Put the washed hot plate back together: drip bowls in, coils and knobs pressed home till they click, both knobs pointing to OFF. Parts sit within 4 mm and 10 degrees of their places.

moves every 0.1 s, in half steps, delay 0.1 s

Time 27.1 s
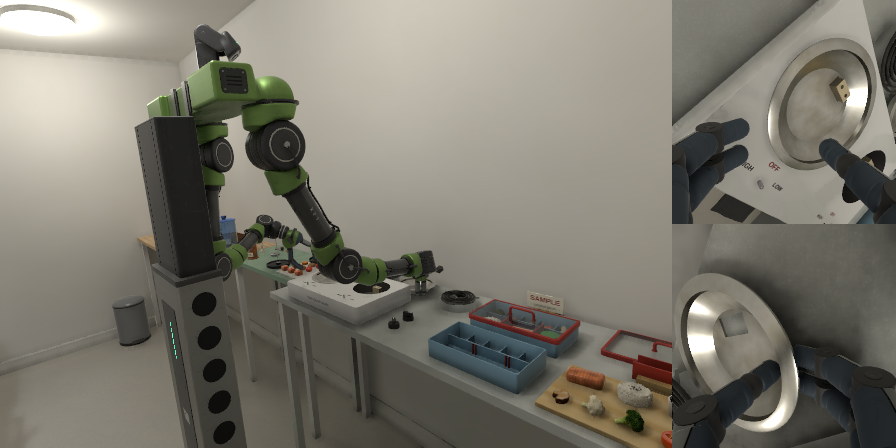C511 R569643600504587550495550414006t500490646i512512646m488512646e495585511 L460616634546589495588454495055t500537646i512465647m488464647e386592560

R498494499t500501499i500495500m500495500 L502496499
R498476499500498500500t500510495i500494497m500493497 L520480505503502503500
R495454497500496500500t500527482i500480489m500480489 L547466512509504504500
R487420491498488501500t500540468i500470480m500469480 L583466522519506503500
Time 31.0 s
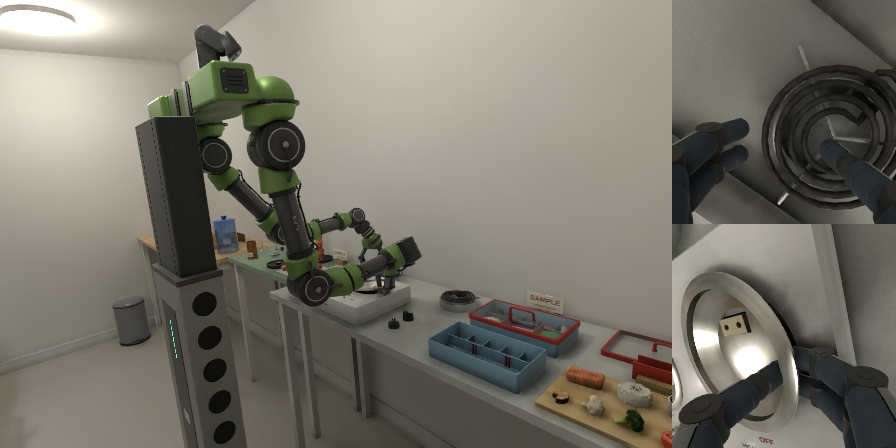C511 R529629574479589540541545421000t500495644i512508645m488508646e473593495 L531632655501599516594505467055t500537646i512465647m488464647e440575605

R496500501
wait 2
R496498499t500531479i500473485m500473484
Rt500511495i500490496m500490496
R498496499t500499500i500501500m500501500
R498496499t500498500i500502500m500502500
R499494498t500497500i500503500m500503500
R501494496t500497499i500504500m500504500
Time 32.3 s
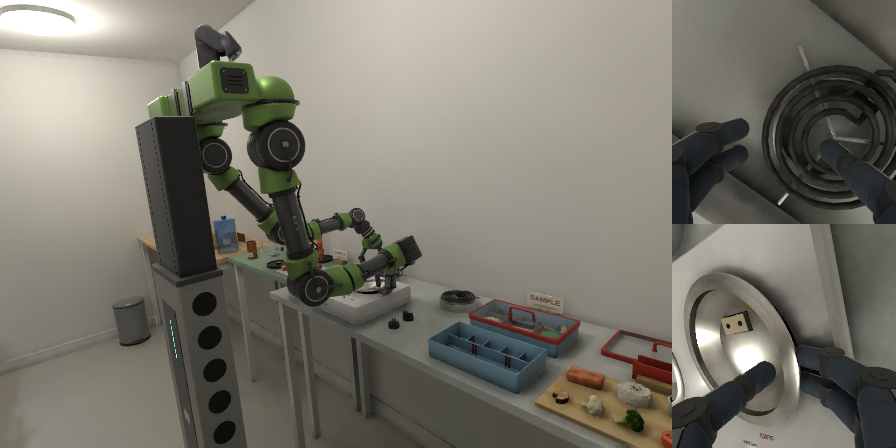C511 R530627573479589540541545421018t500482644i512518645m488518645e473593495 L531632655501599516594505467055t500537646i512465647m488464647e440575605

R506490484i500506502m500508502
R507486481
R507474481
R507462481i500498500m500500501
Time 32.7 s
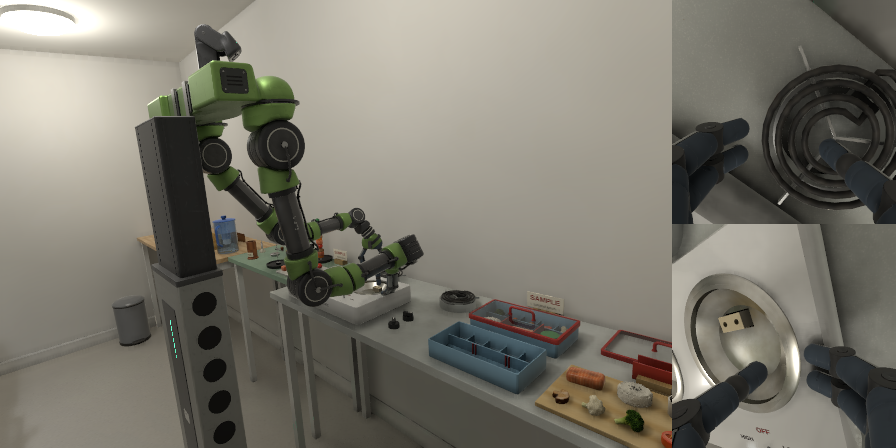C511 R531626571479589540541545421030t500478645i512525647m488526647e473593495 L531632655501599516594505467055t500537646i512465647m488464647e440575605

R506446486i500496500m500495500
R505438488i500496499m500494499
R502452493m500495499
R499470496
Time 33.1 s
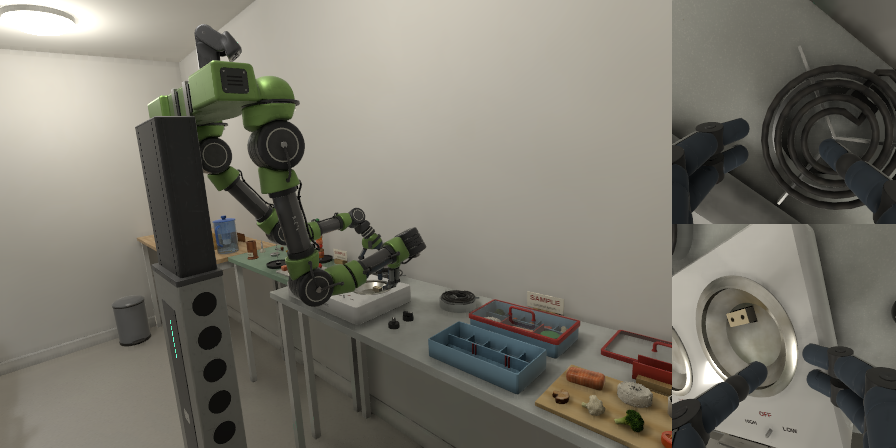C511 R532618569479589540541545421027t500478645i512522647m488523647e475592495 L531632655501599516594505467055t500537646i512465647m488464647e440575605

hold
Rm500499500
hold
hold
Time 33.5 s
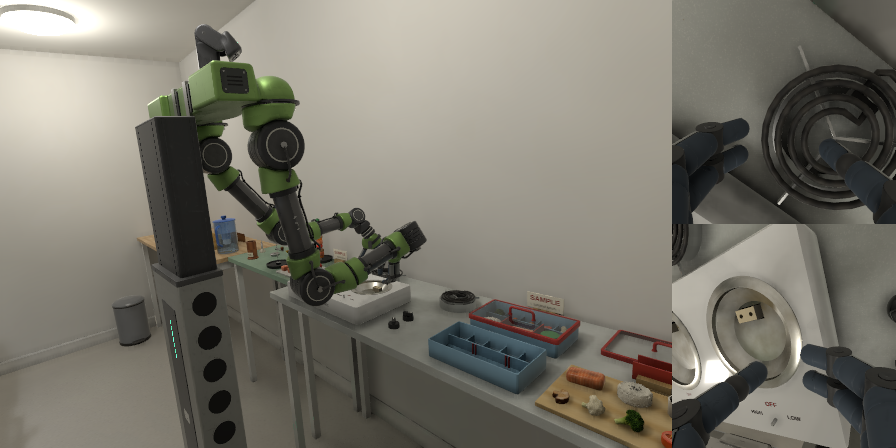C511 R532616568479589540541545421026t500478645i512521646m488521646e475592495 L531632655501599516594505467055t500537646i512465647m488464647e440575605

L499516502500504500500
L499532504500508500500
L499542504
L501538502
L498524501
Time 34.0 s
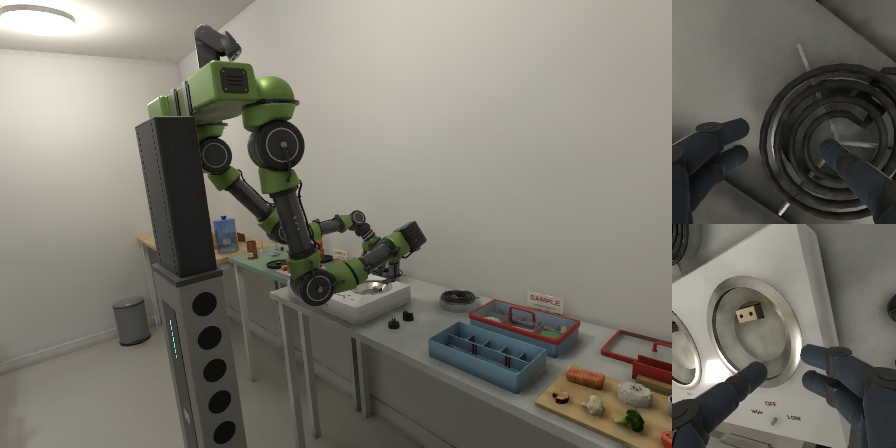C511 R532616568479589540541545421026t500478645i512521646m488521646e475592495 L531636655501599516593505464055t500537646i512465647m488464647e441574606

L498512499
hold
hold
hold
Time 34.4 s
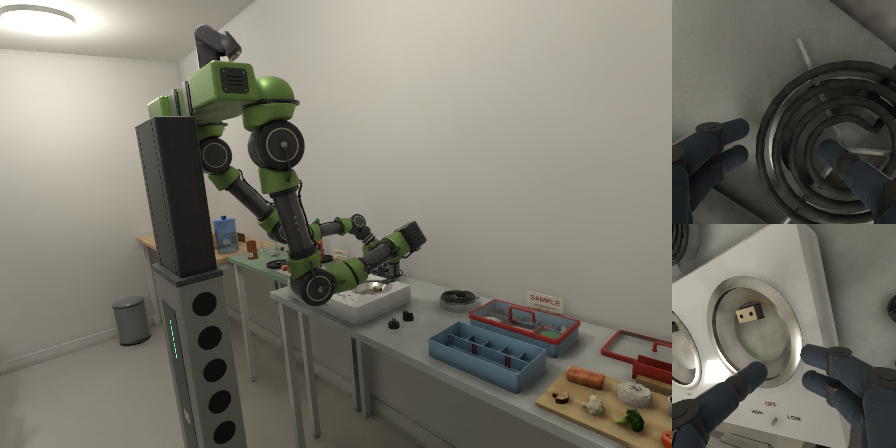C511 R532616568479589540541545421026t500478645i512521646m488521646e475592495 L531639655501599516593505463055t500537646i512465647m488464647e441574606

hold
Rt500493500i500506500m500506500 Lt500495500i500505500m500505500
hold
Lt500495500i500505500m500505500
Lt500494500i500505500m500505500
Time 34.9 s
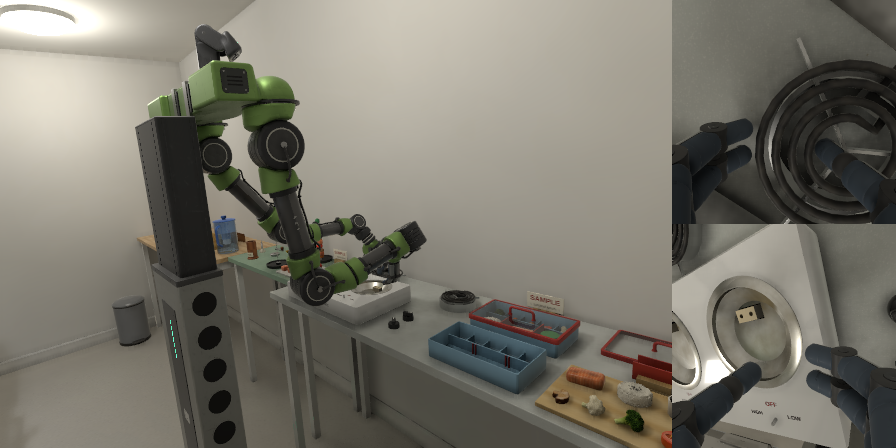C511 R532616568479589540541545421037t500472645i512526646m488526646e475592495 L531640655501599516593505463046t500532646i512469647m488469647e441574606

Lt500494500i500505500m500505500
Rm500501500 Lt500499500i500505500m500505500
Li500505500m500501500
Lt500487496i500508498m500509498
Lt500473490i500516495m500517495
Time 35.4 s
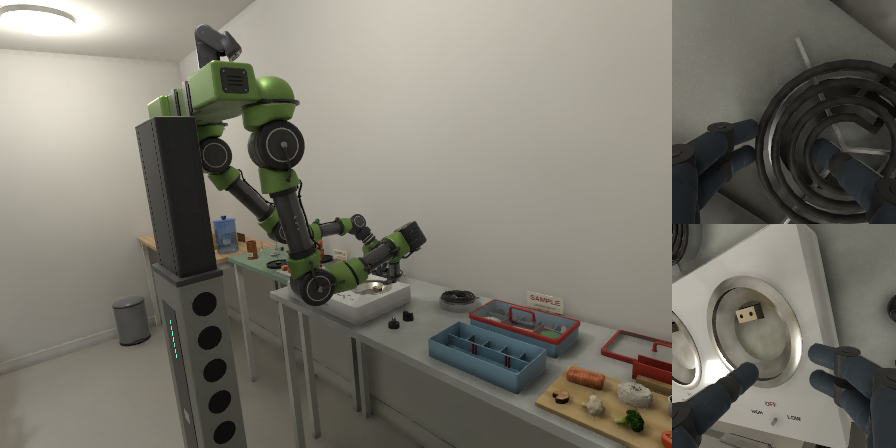C511 R532616568479589540541545421039t500471645i512527646m488527647e475592495 L531640655501599516593505463041t500530646i512474647m488471647e441574606

Lt500465485i500523492m500525492
R512492497499502496500 L498486501i500524492
R536480494497506490500 L498468501i500525491m500526491
R568482489498512478500 L498438501t500469487
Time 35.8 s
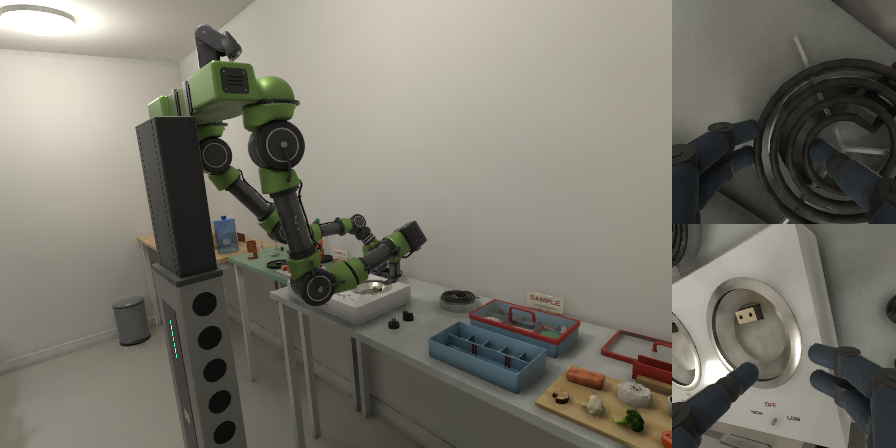C511 R534615568481590540541544420039t500471645i512527646m488528647e476592496 L531638656501599516593505463038t500527645i512473647m488472647e441574606

R599498484501518466500 L498410499
R622516482498522457500 L488390493
R633530479493524454500 L467386486499500498500
R640534479486524458500 L435406477
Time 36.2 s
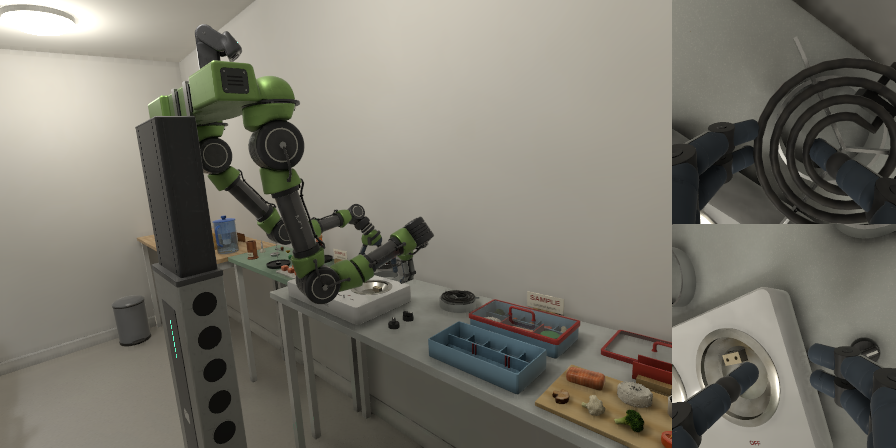C511 R549616566499591540541537416039t500471645i512527646m488528647e479592496 L531626655501599516593505463037t500527645i512473647m488472646e441574606

R642536481479522464500 L403440467
R645536482473520477500 L383470460
R645536484467518486500 L371488455
R643538484460518499500 L367496455
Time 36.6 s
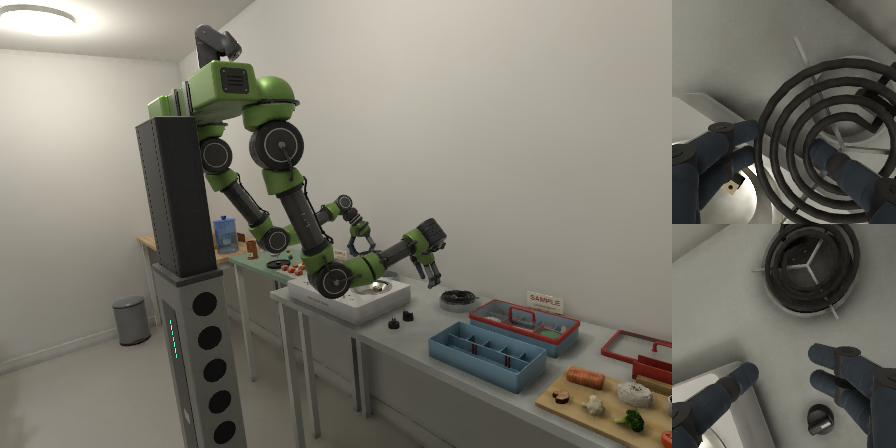C511 R575622563520594527535519408039t500471645i512527646m488528647e491588500 L514616650502599516593504463037t500527645i512473646m488472646e428583599

R639540486453520509500 L367500455
R619540487456518513500 L367504455
R588540490467514507500 L366510453
R552532494480508502500 L373516455
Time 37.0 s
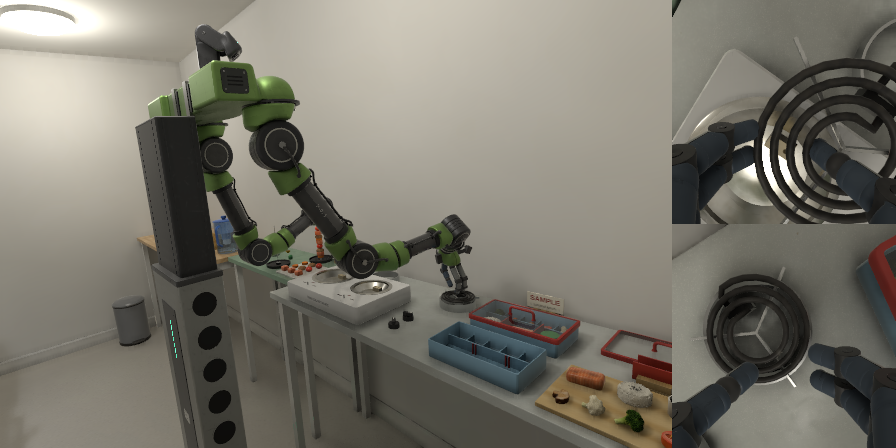C511 R594629560517598505526500403039t500471645i512527646m488528647e506580507 L496617644502599516593504463037t500527645i512473646m488472646e416589593

R524520495489504499500 L385522460
L408526468
L433528477
L460524484
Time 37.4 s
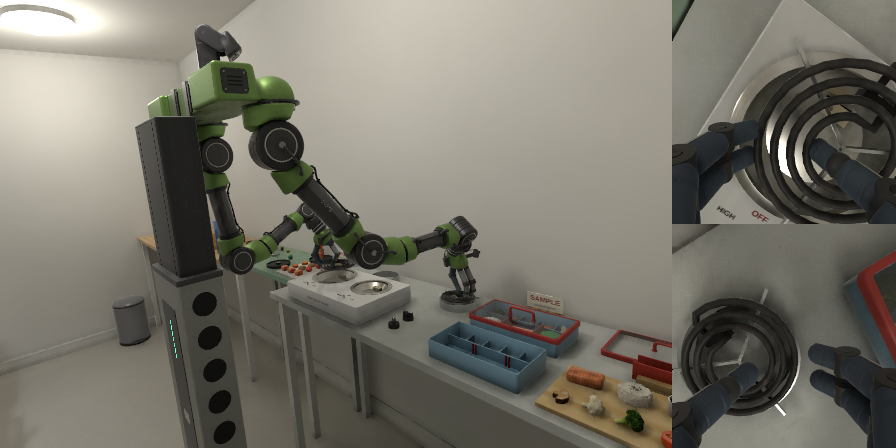C511 R599632559517599498524494403039t500471645i512527646m488528647e513575510 L479620638502599516593504463037t500527645i512473646m488472646e401593582

L479516491
hold
hold
hold
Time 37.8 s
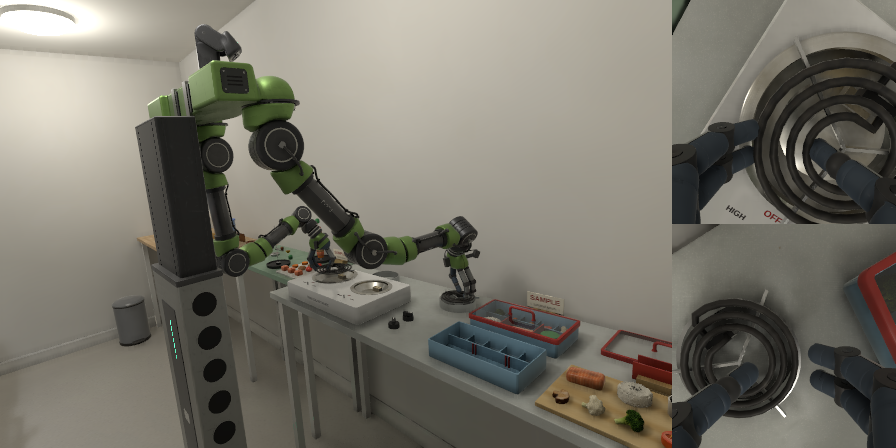C511 R599632560517599498524494403039t500471645i512527646m488528647e513575510 L475623636501599516593505463037t500527645i512473646m488472646e396593579

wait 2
L499504498499500498500
L499510498499502496500
L499514498
L499516498
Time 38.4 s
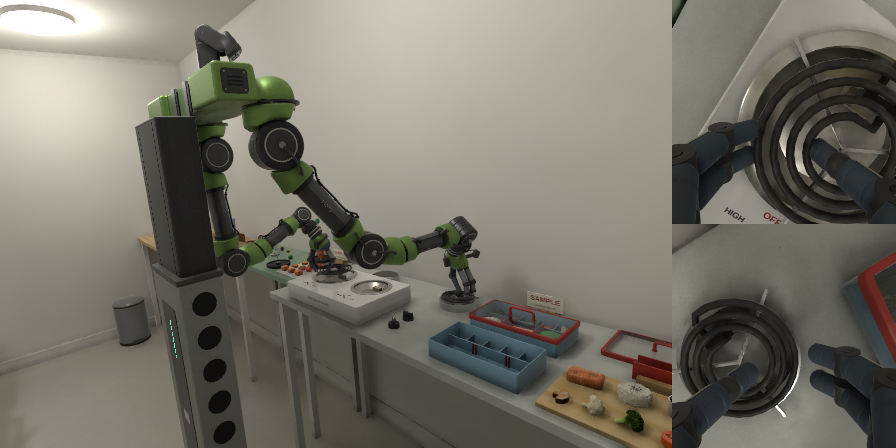C511 R599632560517599498524494403039t500471645i512527646m488528647e513575510 L475625636502599516593504463037t500527645i512473646m488472646e396594578

L498518499
L498518499
hold
hold
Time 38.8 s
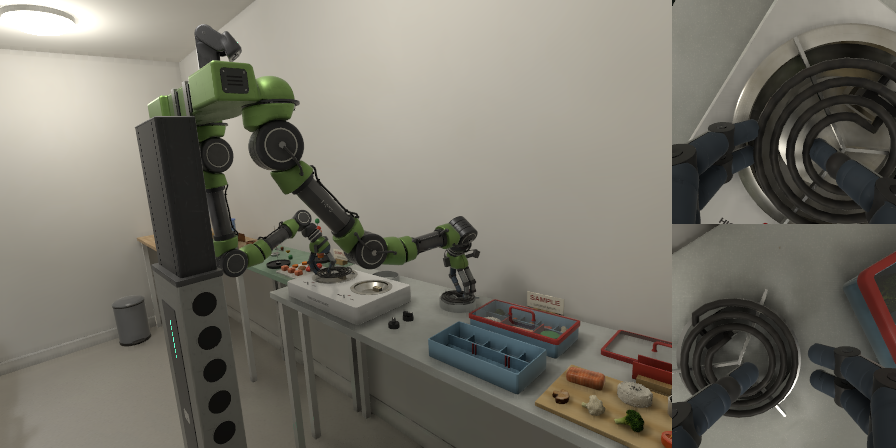C511 R599632560517599498524494403039t500471645i512527646m488528647e513575510 L475628636503599516593503462037t500527645i512473646m488472646e395594578

hold
hold
Lt500477492i500519494m500520494
Lt500492498i500507498m500507498
L498496499t500501500i500499500m500499500
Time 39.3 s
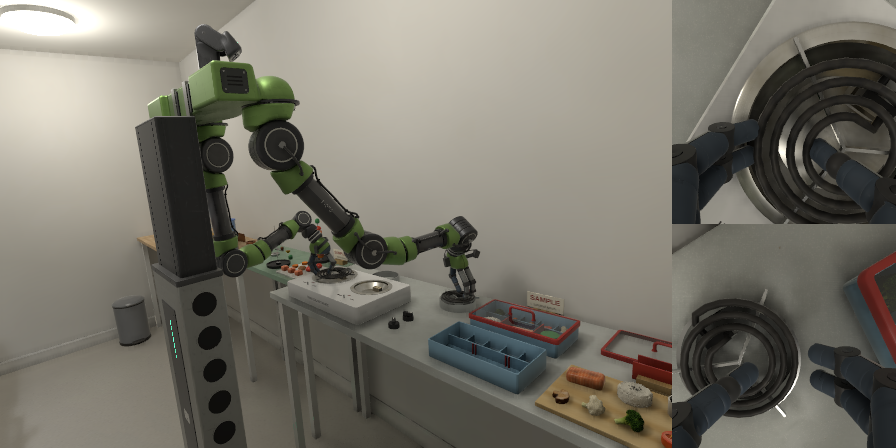C511 R599632560517599498524494403039t500471645i512527646m488528647e513575510 L475628636503599516593503462038t500528645i512473647m488472646e395594578

L499490498500500500500t500502500i500498500m500498500
L502476499t500502500i500497500m500497500
L509462502498500501500t500503500i500496500m500496500
L526464505494500500500t500505500i500494500m500495500
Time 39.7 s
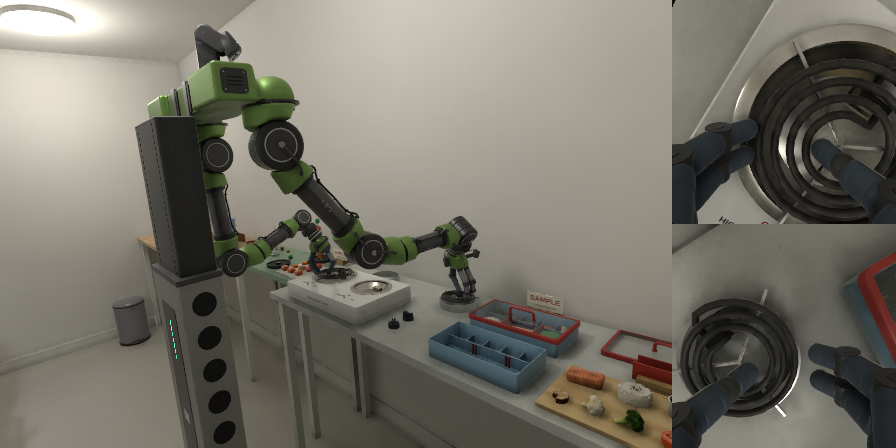C511 R599632559517599498524494403039t500471645i512527646m488528647e513575510 L476626636503599516593503462044t500531645i512471647m488469647e395594578

L544478508488498501500m500497500
L559492510484498502500i500497500
L565500511482498503500
L567502510482500503500
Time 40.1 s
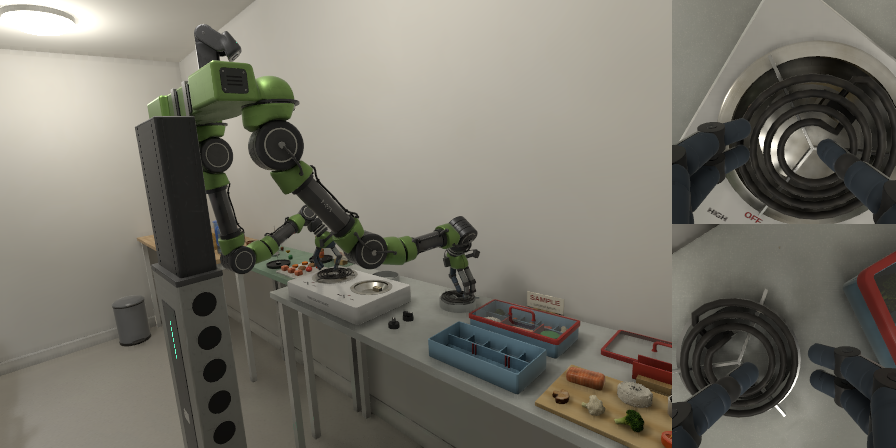C511 R599632559517599498524494403039t500471645i512527646m488528647e513575510 L483623637502600510593502463052t500535645i512466647m488466646e402593583

L563504511482500503500
L546518508
L528532504
L511540501
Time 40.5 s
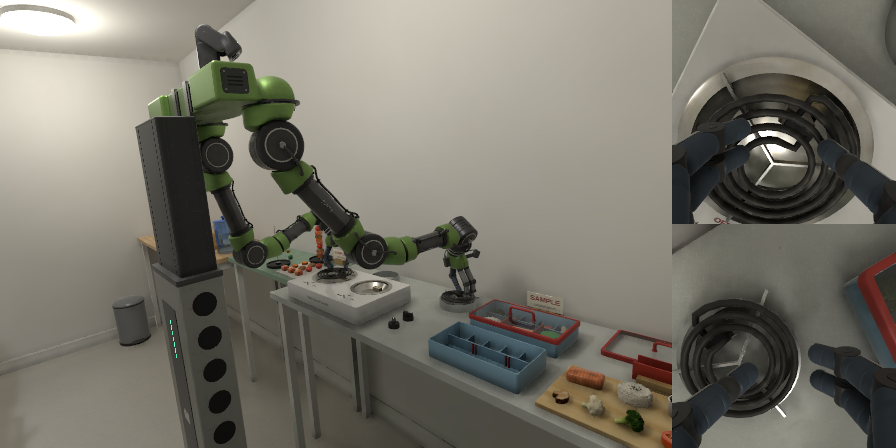C511 R599632560517599498524494403039t500471645i512527646m488528647e513575510 L492624639500600501593501463052t500535645i512466647m488466646e411590591

L502542499
L500542500t500502501
L501538502498500499500t500503502i500503501m500503501
L499518502t500502501i500501500m500501501
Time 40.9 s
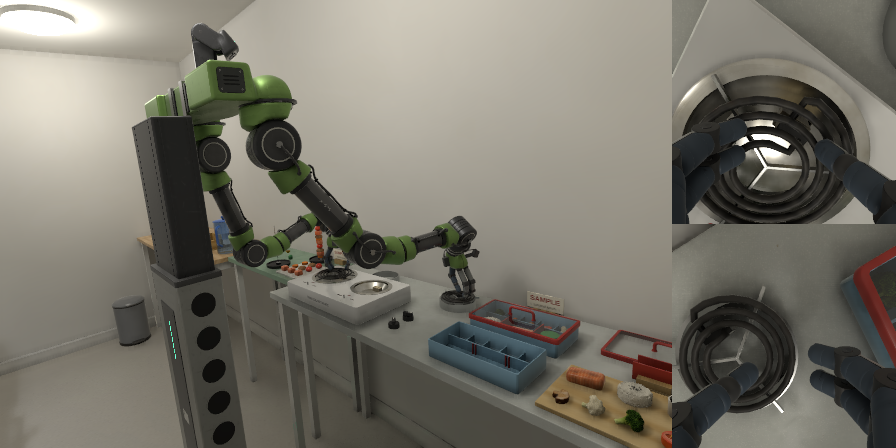C511 R598632559517599498524494403039t500471645i512527646m488528647e513575510 L493625638500600502593501463053t500533644i512463646m488462645e412590592

L499494502t500497500i500506500m500505500
L499472502t500492499i500509500m500509500
L498452501i500510500m500510500
L496450499t500506501i500500501m500500501
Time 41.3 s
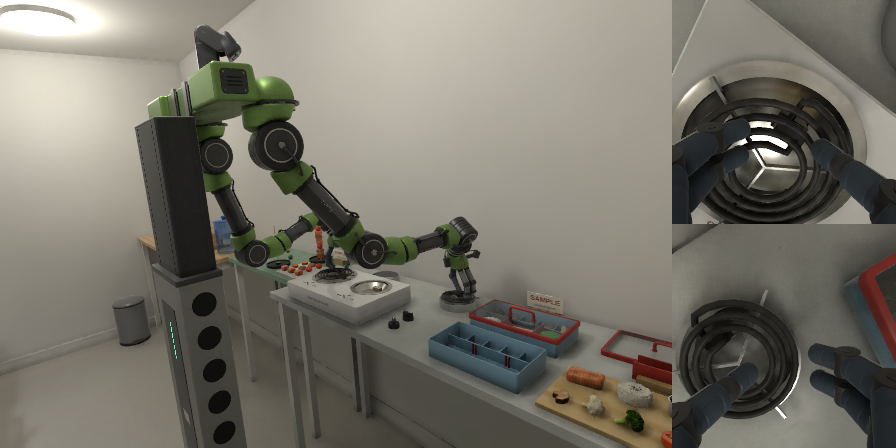C511 R599633560517599498524494403039t500471645i512527646m488528647e514575511 L494623639500600500593500463040t500526644i512469646m488469646e413590592

hold
hold
hold
hold
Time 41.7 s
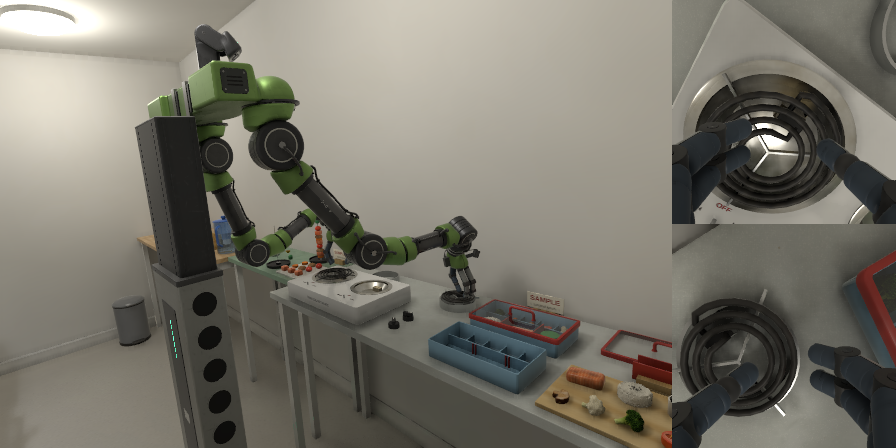C511 R599632559517599498524494403039t500471645i512527646m488528647e513575510 L493618639500600500593500463052t500535645i512466647m488466647e413590593

hold
hold
hold
R500514500500496500500
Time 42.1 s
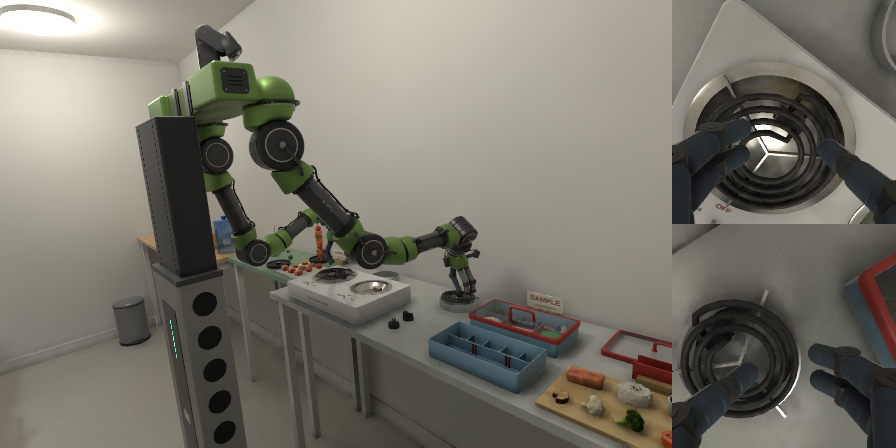C511 R599632560517599498524494403039t500471645i512527646m488528647e513575510 L493619639500600500593500463053t500536645i512466647m488466647e413590593

R502530499500492500500
R502540499
R500538500
R498526501502498499500
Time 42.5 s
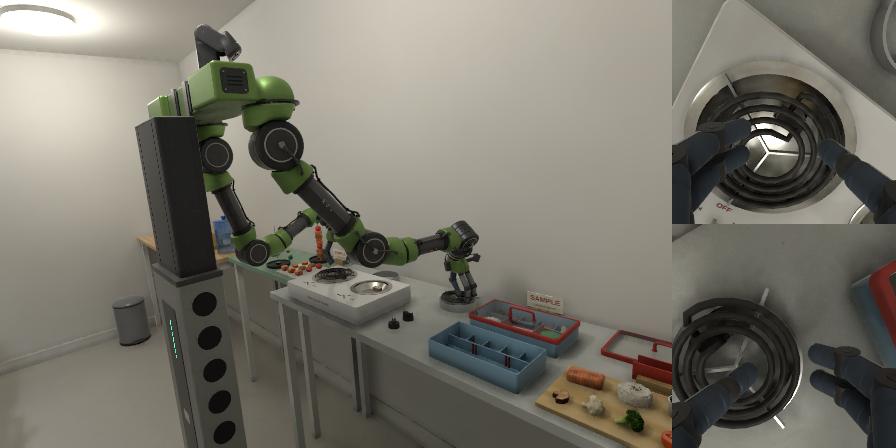C511 R599637560517599498527494404039t500471645i512527646m488528647e514574511 L493619639500600500593500463053t500536645i512466647m488466647e413590593

L498498499
hold
hold
R498498499
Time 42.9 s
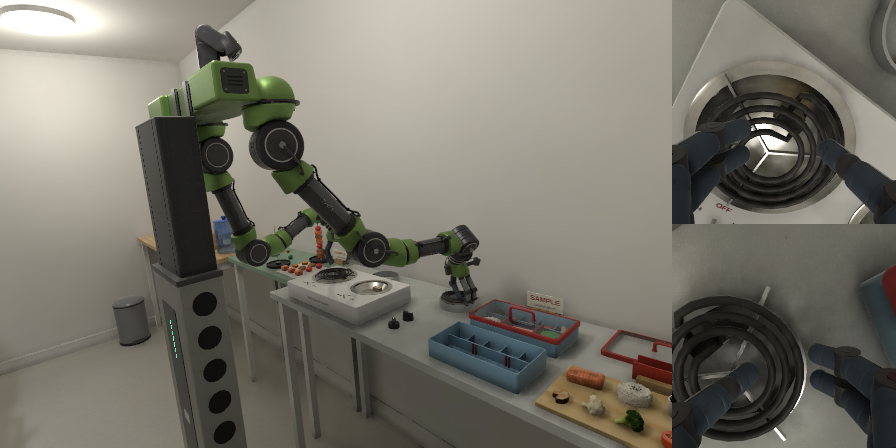C511 R599639560517599499527495404039t500471645i512527646m488528647e515574511 L493619639500600500593500463053t500536645i512466647m488466647e413590593

hold
Rt500503500i500496500m500496500 Lt500496500i500503500m500503500
Rt500504500m500495500 Lt500493499i500506499m500506499
Rt500504500i500496500 Lt500497500i500503500m500503500
Rt500504500i500496500m500495500 Lt500491499i500508499m500507499
Rt500504500i500496500m500495500 Lt500501500i500499500m500499500
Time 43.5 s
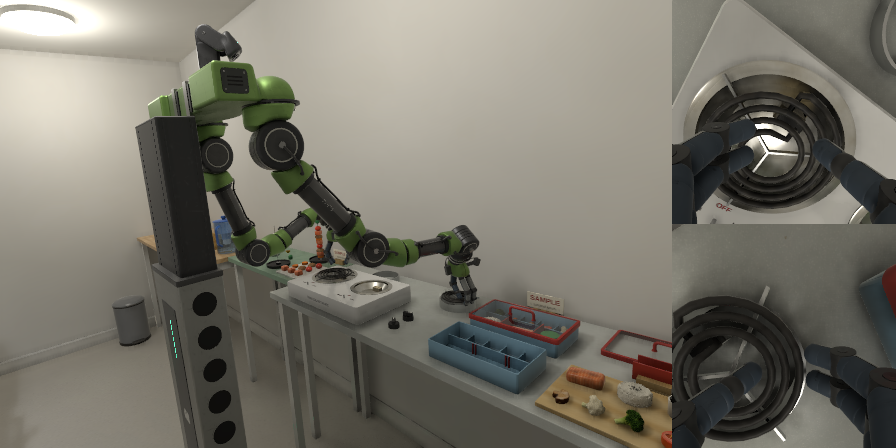C511 R599639560517599499527495404032t500475645i512524646m488524646e515574511 L493619639500600500593500463044t500531645i512470646m488470646e413590593

Rt500504500i500496500m500495500
Rt500504500i500496500m500499500 Lt500504501
Rt500499500i500496500m500501500
Rt500505498i500496499m500495498
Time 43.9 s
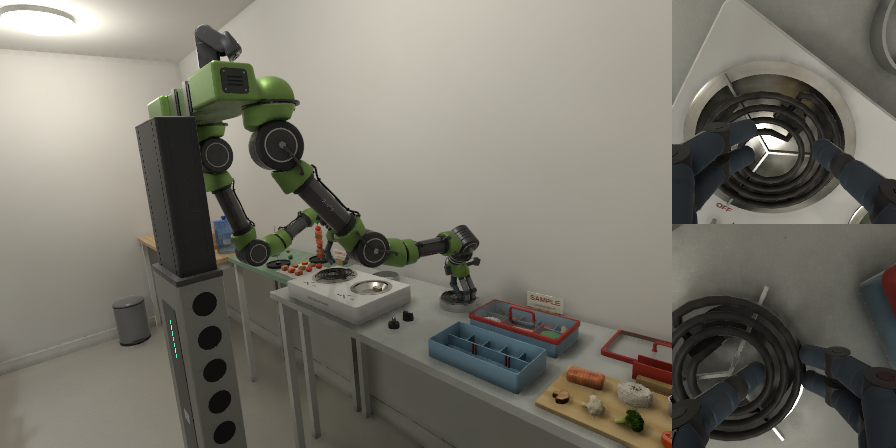C511 R599639560517599499527495404026t500478645i512520647m488521647e515574511 L493619639500600500593500463045t500531645i512470646m488469646e413590593

Rt500517493i500488495m500485495
Rt500528487i500480491m500477491
Rt500530485i500477490m500476490
R498494499 L498496499501500498500
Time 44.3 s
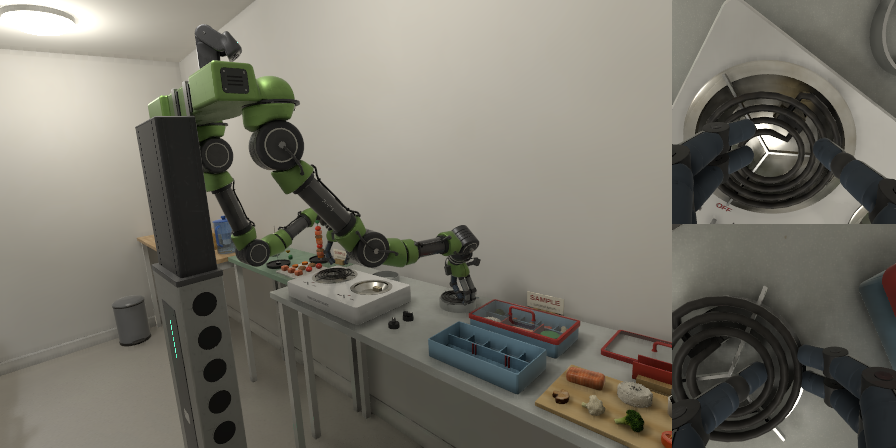C511 R599640560517599499527495404022t500480644i512518646m488519646e515574511 L493619639500600500593500463046t500532646i512469646m488469646e413590593

R494476500t500528486 L495478491507502488500
R484454502 L493462481515506473500
R459430509500502500500 L488456466525512457500
R430414516500504500500 L484460452533516447500
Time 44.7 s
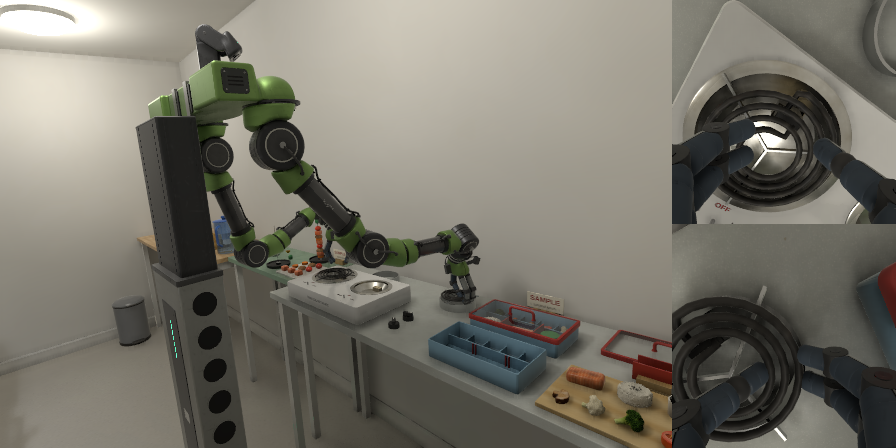C511 R598636560517599499527494404022t500480644i512518646m488519646e513576510 L493615637508600504592494461046t500532646i512469646m488469646e408591588

R400412522500506500500 L483468447534516445500
R382416525500506500500 L484476451531512450500
R371428528500506500500 L488484466522508467500
R366440532501506502500 L493492481512504482500
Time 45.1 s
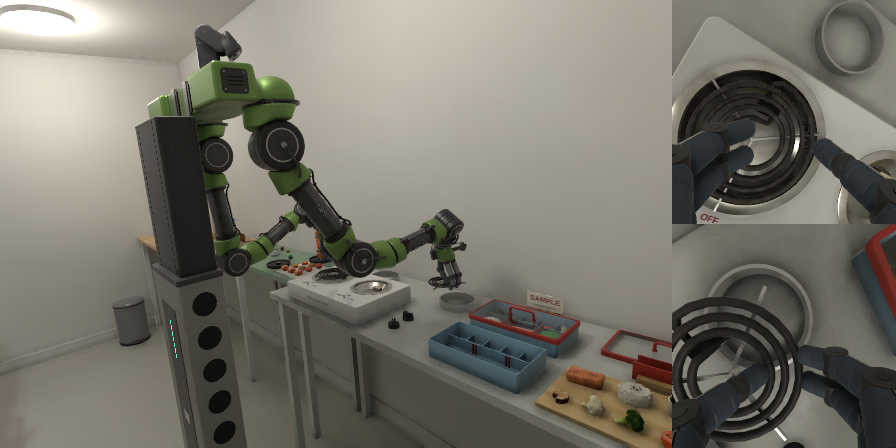C511 R586624563517599498525494403022t500480644i512518646m488519646e504581509 L492611631534592518585478452046t500532646i512469646m488469646e395594578

R362460533501506502500
R358476534501506502500
R353490533501506502500
R351498532500506500500
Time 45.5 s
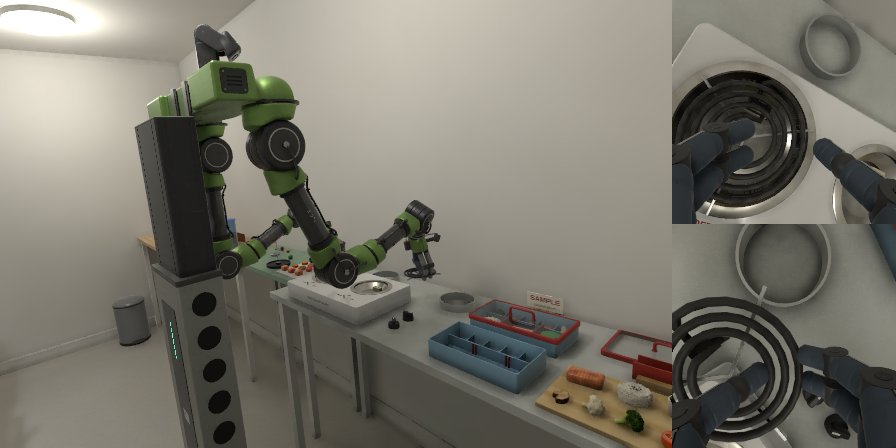C511 R565617568517599498522494403022t500480644i512518646m488519646e490587507 L492610629541588522583474450046t500532646i512469646m488469646e391594574

R351504532500508500500
R353510531
R365516530501508502500
R378522526501506502500
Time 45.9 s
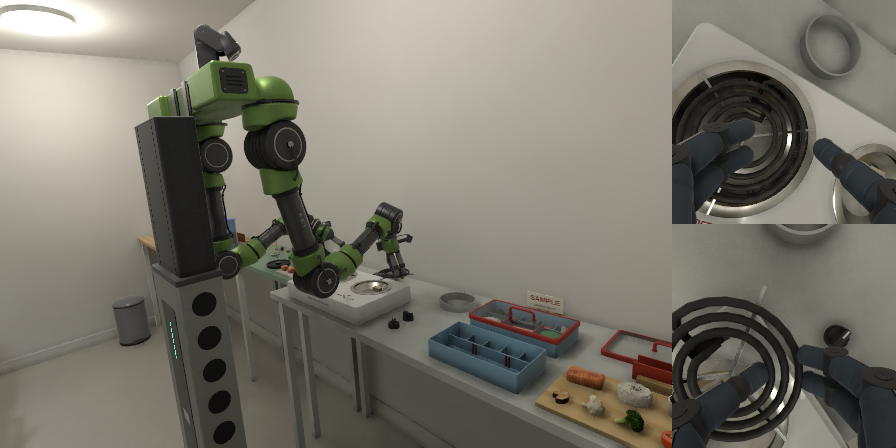C511 R542617573517598497518494402022t500480644i512518646m488519646e476591503 L491610629541588522583474450046t500532646i512469646m488469646e391594574

R408528520
R435530512
R464522506502502499500
hold
